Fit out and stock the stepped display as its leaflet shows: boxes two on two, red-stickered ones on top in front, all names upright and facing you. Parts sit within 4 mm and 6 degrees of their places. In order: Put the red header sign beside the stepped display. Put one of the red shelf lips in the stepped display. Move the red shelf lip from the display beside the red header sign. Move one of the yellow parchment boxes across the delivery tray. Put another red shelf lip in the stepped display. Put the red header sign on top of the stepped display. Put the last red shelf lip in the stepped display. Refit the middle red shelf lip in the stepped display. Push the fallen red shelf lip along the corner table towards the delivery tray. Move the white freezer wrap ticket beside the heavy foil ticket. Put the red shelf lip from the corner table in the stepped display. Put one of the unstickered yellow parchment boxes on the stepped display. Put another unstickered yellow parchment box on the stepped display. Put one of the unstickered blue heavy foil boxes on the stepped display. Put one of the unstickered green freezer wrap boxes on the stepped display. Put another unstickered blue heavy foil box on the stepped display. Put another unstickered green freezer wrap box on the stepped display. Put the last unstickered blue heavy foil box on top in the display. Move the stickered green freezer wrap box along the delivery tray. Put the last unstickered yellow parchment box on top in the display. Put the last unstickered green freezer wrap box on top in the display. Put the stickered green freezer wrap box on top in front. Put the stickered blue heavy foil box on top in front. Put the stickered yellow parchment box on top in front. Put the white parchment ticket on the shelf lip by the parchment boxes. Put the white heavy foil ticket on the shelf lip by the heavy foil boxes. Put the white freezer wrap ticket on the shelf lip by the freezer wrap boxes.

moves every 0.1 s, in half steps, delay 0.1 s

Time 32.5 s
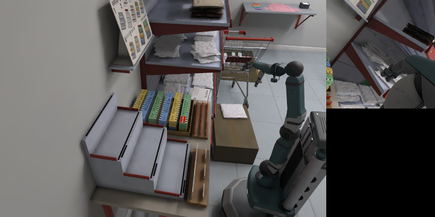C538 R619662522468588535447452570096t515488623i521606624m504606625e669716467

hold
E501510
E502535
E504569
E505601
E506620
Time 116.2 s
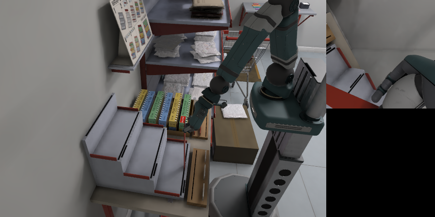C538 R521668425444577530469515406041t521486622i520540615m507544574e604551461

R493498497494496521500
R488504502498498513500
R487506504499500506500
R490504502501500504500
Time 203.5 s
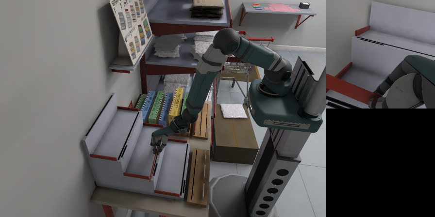C538 R489706425477584451404489526000t515537625i517552626m506544568e558584455

R503502514502502498500
R503502518500504498500
R506502519500504498500
R506504519
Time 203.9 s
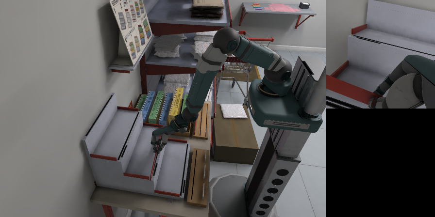C538 R490706428477585452404490528000t515537625i517552626m506544568e558583456

R504502520500504500500
R504502520
R504502522500504500500
R504502522498504500500
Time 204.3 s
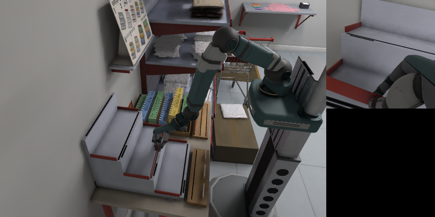C538 R491707432476585453405490530000t515537625i517552626m506544568e558583458

R504500520498506500500
R506502519
R505504517
R502504512502502500500
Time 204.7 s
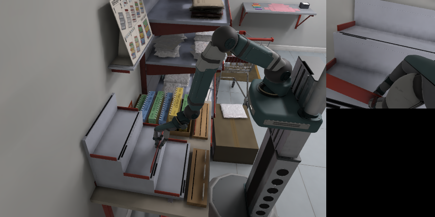C538 R492707436475584453406490533000t515537625i517552626m506544568e557583460

hold
R503500504
R502498502500500500500t500506498i501495498
R500500502
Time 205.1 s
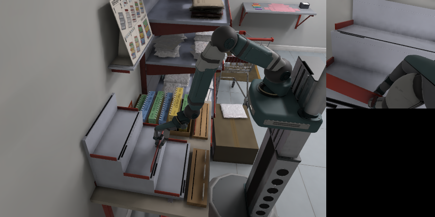C538 R492708436475585453406490533000t516538624i517553626m506544568e557583460

R496510501501500494500
R494520499502500489500
R493524497502500489500
R495524497503500493500
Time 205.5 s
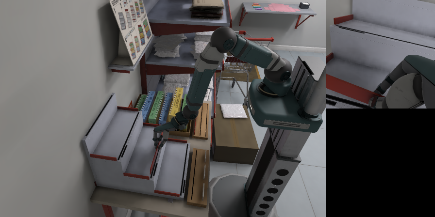C538 R491711436479586454406495533000t515538624i517553626m506544568e556585460

R498520498501500496500
R498512500
R500504500
R500502500
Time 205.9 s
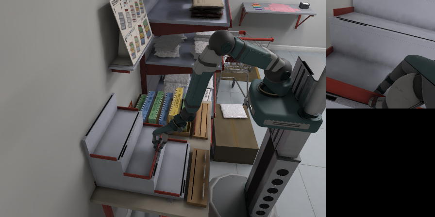C538 R491714436481587455406497533000t515538624i517553626m506544568e555587459

hold
hold
Rt499503499i500496499
Rt500501500i500499500
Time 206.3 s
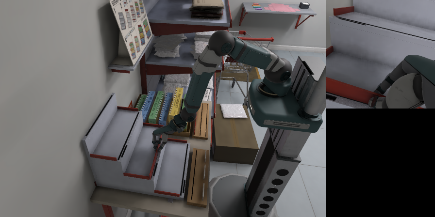C538 R491714436481587455406497533000t515538624i517553626m506544568e555587459

Rt500499500i500501500
Rt500497500i500503500
Rt501495500i500505500
Rt501492500i499509499m500500503
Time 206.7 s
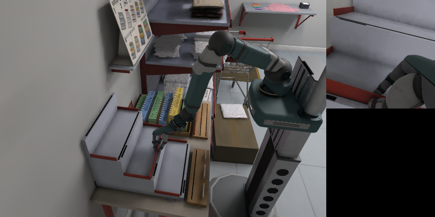C538 R491714436481587454406497533000t515535624i516556626m506544568e555587459

Rt500496500m500499503
Rm500499503
Rm500500502
Rm500500502
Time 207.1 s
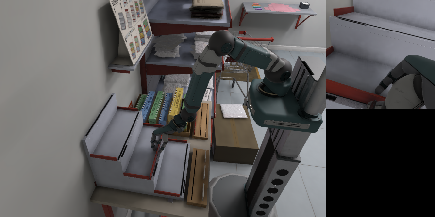C538 R491714436481587454406497533007t515531624i516564625m506543573e555587459

hold
Rm500501502
Ri500499500
R500496500t500493500i500506500
R500476500t500484500i499515500
R501454504498502500500
R499434527487518498500i500509500
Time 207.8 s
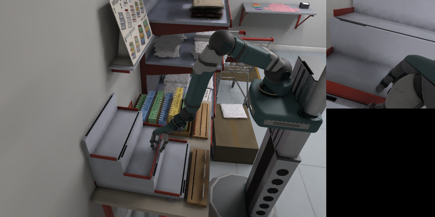C538 R490711436481587454406497533023t515521625i515573625m506544574e557584460

R497428551473536495500
R491440575462550495500
R488458588456558494500
R485470596454560494500
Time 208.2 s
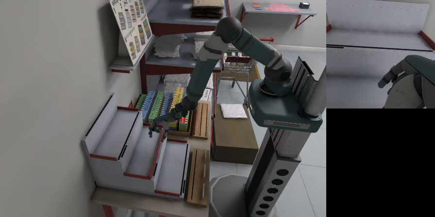C538 R489698447469577444418509557031t515515624i515579625m506544574e562574468

R483474599455562496500
R484480603455562498500
R483482605453562498500
R479490608453562500500
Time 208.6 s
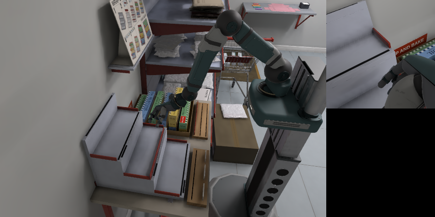C538 R485692467445558440450535579031t515515624i515579625m506544574e563572477

R473496609454560502500
R466506606456558504500
R458514603456556506500
R448528595461550507500
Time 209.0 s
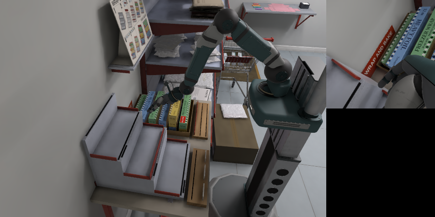C538 R478691488421538453483561578031t515515624i515579625m506544574e561576485

R441538588465544506500
R435548579469538506500
R432554571472534505500
R430558560476528504500
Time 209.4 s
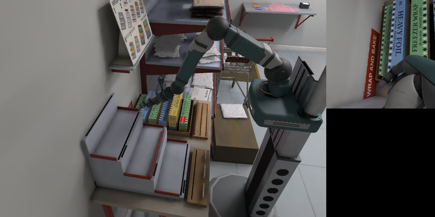C538 R464699505407525471502578562031t515515624i515579625m506544574e554590492

R432558551479526506500
R446550538483520505500
R464538525486514503500
R482518511
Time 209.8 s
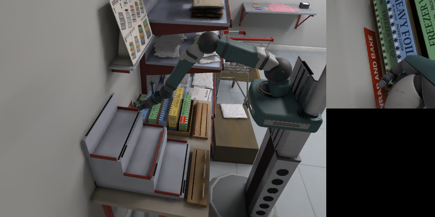C538 R451710515403518484508587549031t515515624i515579625m506544574e549605495

R495506505498502500500
hold
hold
R502498502508494499500t500507500i500494500
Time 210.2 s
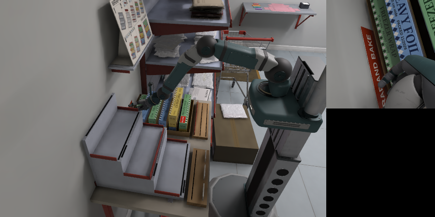C538 R450711516403518485509588547031t515515624i515579625m506544574e548606495

R506496501516488499500t500513500i500488500
R505496503524480500500t500512500i500488500
R499498508532476498500t500511500i500488500
R490500514538472499500t500503499i500496499
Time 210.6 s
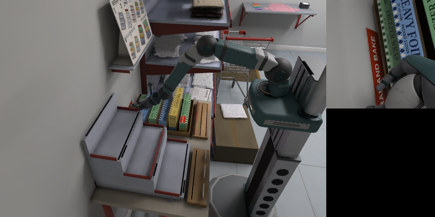C538 R451711516405521478504581559014t515527624i515567625m506544574e549606496

R486502515543470500500t501515496i502485496m500500498
R485504517545470500500t500503500i500497500m500499500
R483504517545470500500
R481506518544472498500t500501500i500499500m499500500
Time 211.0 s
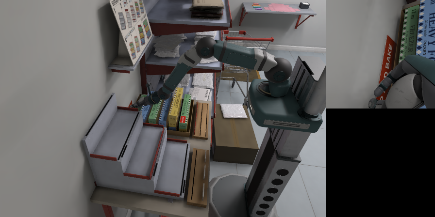C538 R448712519411530466489559580000t515535623i516558624m507543574e548610498

R481508518546472498500t502517494i503483493m500500497
R482512515546472496500t500503499i500497499m500501500
R484512511546472494500t501507498i501495498m500500498
R485516509545472492500t499493502i498508503m500500502
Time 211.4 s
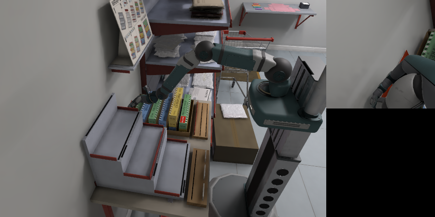C538 R444714522420545461473531591000t516540622i517553623m506544573e548615500

R485522507543474492500
R483530507537478493500t499493502i499507502
R481534508529482493500
R483534505519488494500
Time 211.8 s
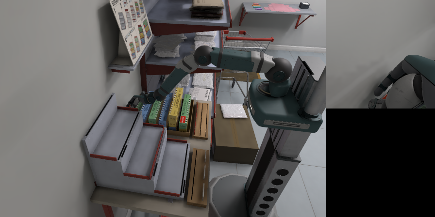C538 R441720523429560463458506590003t515534624i516560625m506544574e547624501

R489528504
R494516501502498502500
hold
hold
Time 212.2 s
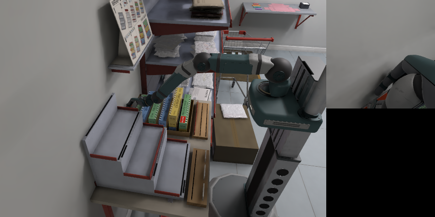C538 R439725524432564464454501589004t515533624i516560625m506544574e547629501

R500500502500500500500
hold
R500504500
R498512500i499501501
R498518500i499502501
R498518502
